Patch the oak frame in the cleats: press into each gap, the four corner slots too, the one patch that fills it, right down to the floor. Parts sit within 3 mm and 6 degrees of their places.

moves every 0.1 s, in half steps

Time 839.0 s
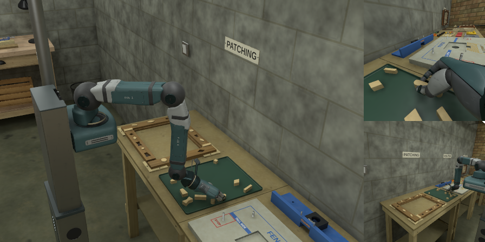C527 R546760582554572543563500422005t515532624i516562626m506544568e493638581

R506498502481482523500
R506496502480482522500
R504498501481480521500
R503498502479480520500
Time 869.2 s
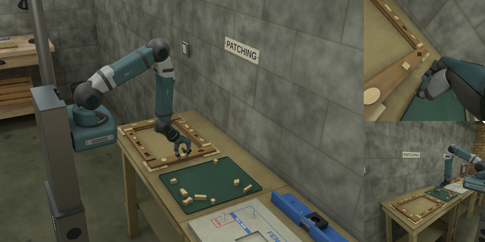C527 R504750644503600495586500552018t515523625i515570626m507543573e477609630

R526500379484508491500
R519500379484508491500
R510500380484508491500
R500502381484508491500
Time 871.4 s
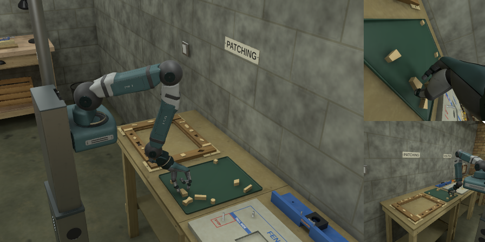C527 R504757591516593467590500543019t515523625i515570626m507543574e491621593

R499516502
hold
R500502500
hold
hold
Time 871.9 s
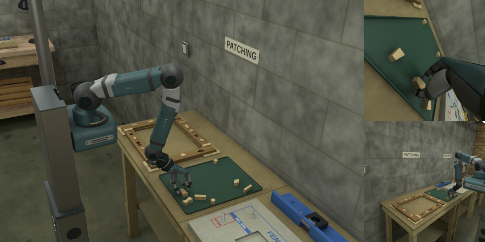C527 R504760591516593467590500543019t515523625i515570626m507543574e491624593

Rt500507500i500494500
hold
Rt500507500i500494500
Rt500506500i500494500
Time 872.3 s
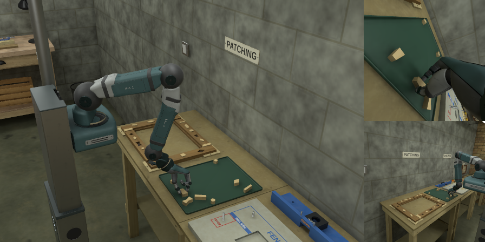C527 R504760591516593467590500543009t515530625i515565626m507543574e491624593

Rt500506500i501494500
Rt500504499i500495499
Ri501495498m500500498
Rm500500497
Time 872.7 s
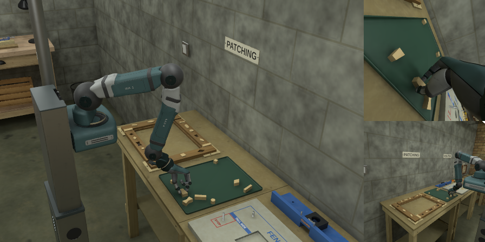C527 R503760591516593467590500543008t515530625i515563626m507543573e491624593

Rm500500497
Rt501505498i501497499m500500497
hold
hold
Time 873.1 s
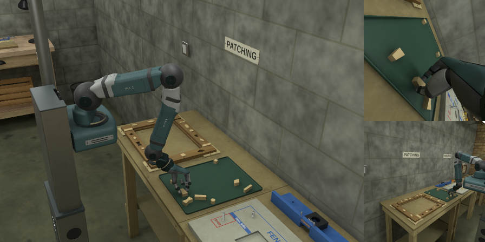C527 R504760591516593467590500543008t515530624i516564626m507543570e491624593

hold
R500500500503504502500
R501500498508508503500
R502500497514518505500
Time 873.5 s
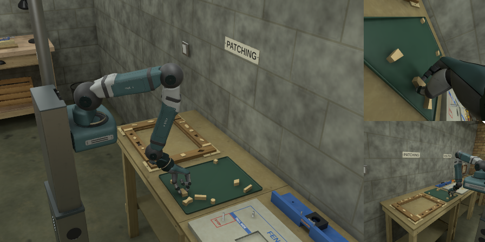C527 R504760591513594469592500539008t515530624i516564626m507543569e491623593

R502500497520524507500
R502500497521530508500
R502500497523532506500i500496499m500501499
R503500495524532504500
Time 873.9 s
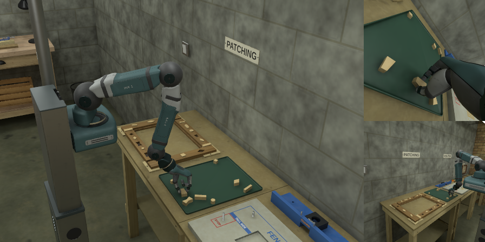C527 R504760591504598483598500519008t515530624i516564625m507544569e490621591

R502500494522534503500
R502500494522534503500
R501500496522532500500
R501500496523532499500
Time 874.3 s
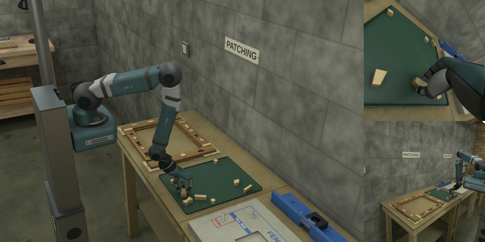C527 R504760591500600497600500498008t515530624i516564625m507544568e490620588

R499500494523534499500
R499500494522534496500
R498502496521532495500
R498502496522532493500
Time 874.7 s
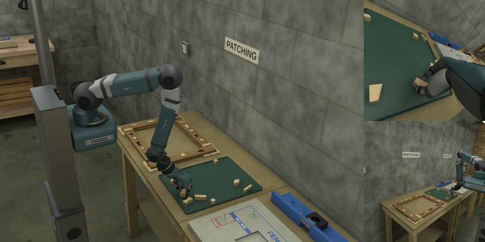C527 R504760591503599512597500475008t515530624i516564625m507544568e490622586

R496502495522532493500
R496502495521532490500
R496502495522530489500
R495502497522530489500
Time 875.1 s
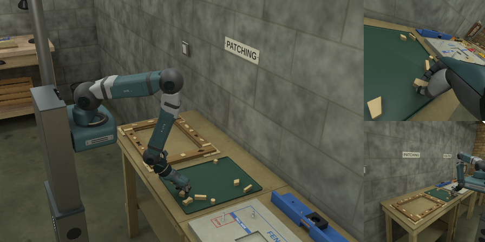C527 R504760590516595528587500451008t515531624i516564625m507544568e491626584

R495502497521528488500
R497502498515520489500
R498500499510512492500
R500494500505506496500
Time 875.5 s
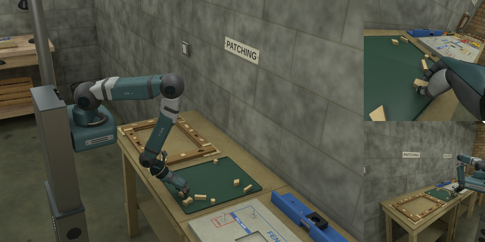C527 R503760590526590535580500440008t515531624i516564625m507544568e492630583

R500486500
R500476500
R500470500
R500478500
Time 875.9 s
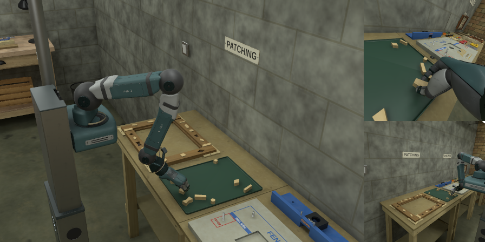C527 R503755590526590535580500440008t515531624i516564625m507544568e491626583

hold
hold
hold
R499484516500494500500
R496470537500488500500
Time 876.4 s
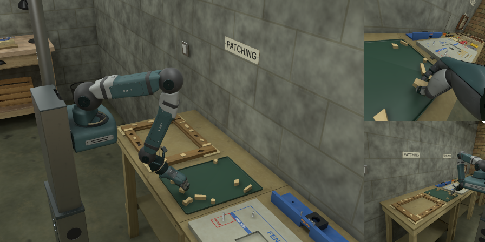C527 R503754591526590535581500441008t515531624i516564625m507544568e491624584

R491472569497476500500
R487484596496468502500
R480492613496462502500
R470496620496458502500
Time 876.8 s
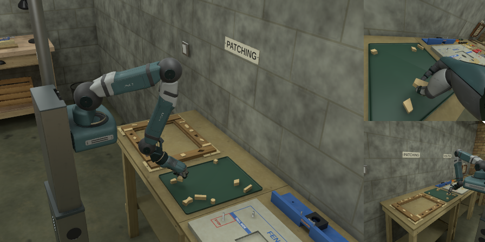C527 R501750605519591537590500456008t515531624i516564625m507544568e490619599

R460498621496458502500
R452500618497458500500
R446500613497458500500
R438500610497456500500
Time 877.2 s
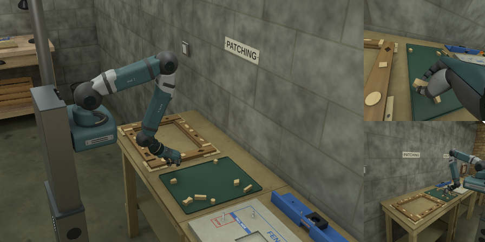C527 R491750631505592538599500488008t515531624i516564625m507544568e485619621

R430500605497456500500
R424500598497458500500
R419498592497458500500
R415498584497458500500
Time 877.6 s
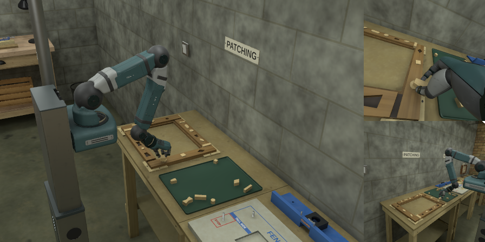C527 R476750651494594535598500518008t515531624i516563625m507544568e475618640

R415500573497460500500
R423502561498466499500
R447508541500476500500
R468514522500486500500
